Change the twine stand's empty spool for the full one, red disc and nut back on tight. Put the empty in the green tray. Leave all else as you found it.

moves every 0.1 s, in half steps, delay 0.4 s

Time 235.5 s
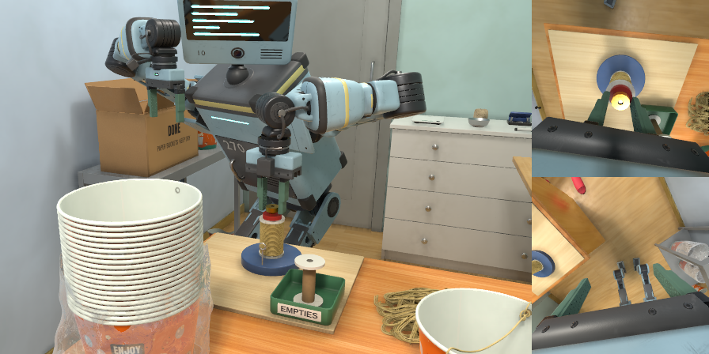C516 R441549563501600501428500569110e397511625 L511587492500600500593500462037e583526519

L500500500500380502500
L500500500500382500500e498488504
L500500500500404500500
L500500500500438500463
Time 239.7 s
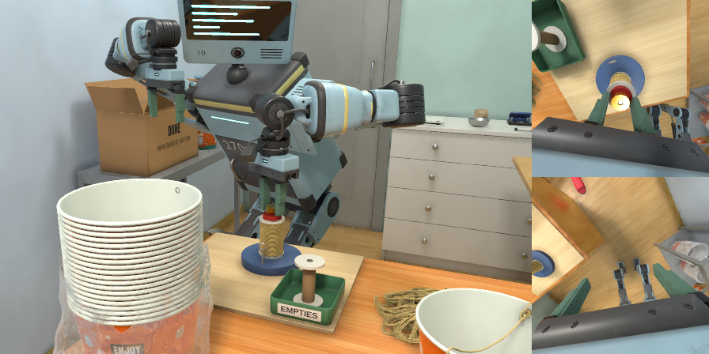C516 R441549563501600501428500569110e397511625 L511588492500600500436500577037e583532518

L500500500500392502500
L500500500500388500500
L498498500500386500500
L500498500502386500500
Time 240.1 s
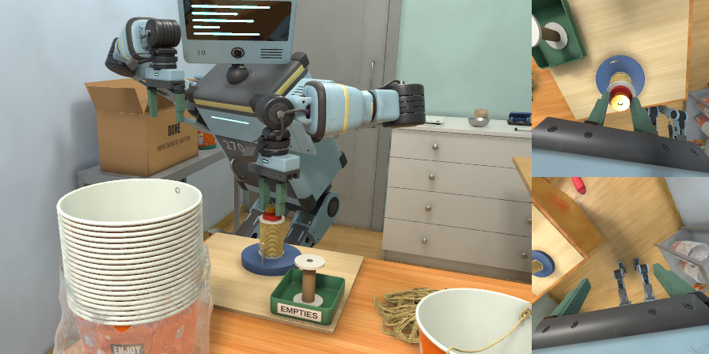C516 R441549563501600501428500569110e397511625 L511588492500600500426500567037e583532518

L500500500502388500500
L500500500500388500500e500500500
L500500500500386500500
L500500500502386500500
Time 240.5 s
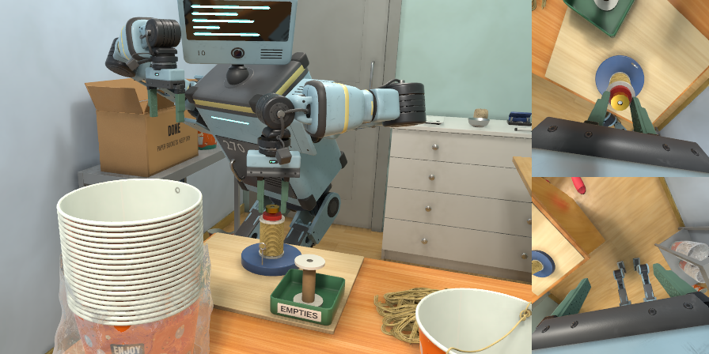C516 R441549563501600501428500569110e397511625 L511588492500600500400500491037e583531518

L500498500502386500500
L500500500500386500500
L500500500500388500500
L500500500500388500500
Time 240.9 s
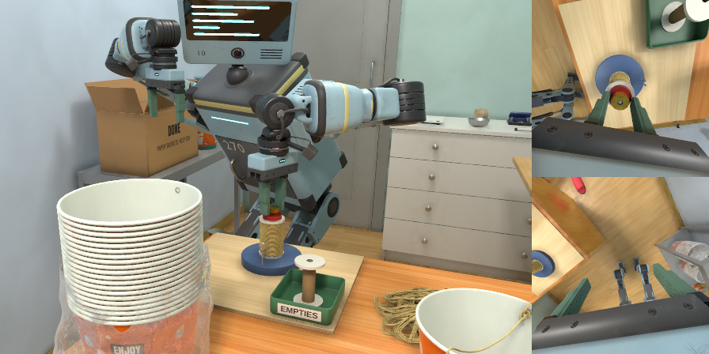C516 R441549563501600501428500569110e397511625 L511588492500600500441500419037e583531518

L500498500500386500500e500498500
L500498500502386502500
L500500500502388502500
L500500500500392500500
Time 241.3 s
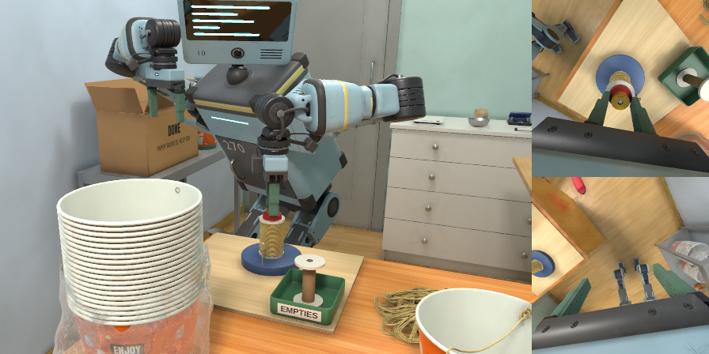C516 R441549563501600501428500569110e397511625 L511588492500600500521500402037e583528519

L500500500500420500500
L500500500500454500463
L500500500500480500500
hold
